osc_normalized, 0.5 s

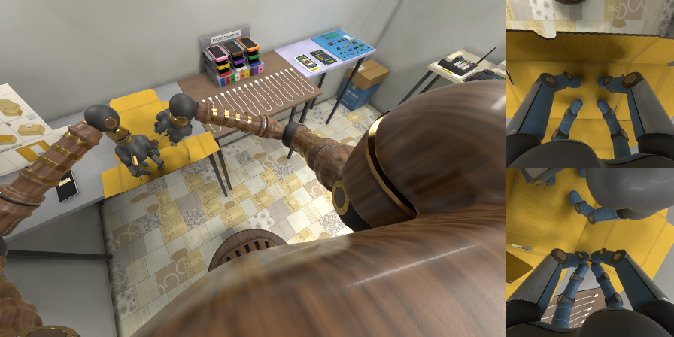R 707 77 911, 51 35 -78, 86 -28 43, 12, tips 0 -16 179, 16 0 179, 0 16 179, -16 0 179. L 634 208 841, -1 0 -100, -75 66 0, 49, tips 0 34 179, 35 -1 179, 0 -35 179, -35 0 179. Base. Head -26 61. Camera 93 -29 1497, 43 -22 -87, -44 -90 0

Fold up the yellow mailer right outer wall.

[-0.376, -0.453, 0.094, 0.079, -0.125, 0.075, 0.88, 0.000, 0.000, 0.000, 0.000, 0.000, 0.000, 0.000, 0.000, 0.000, 0.000, 0.000, 0.000, -0.001, -0.003, 0.001, 0.000, 0.000, 0.000, 0.45, 0.000, 0.006, -0.004, 0.000, 0.000, 0.000, 0.000, 0.000, 0.000, 0.000, 0.000, 0.000, 0.000, 0.000, 0.000, 0.000, 0.000]
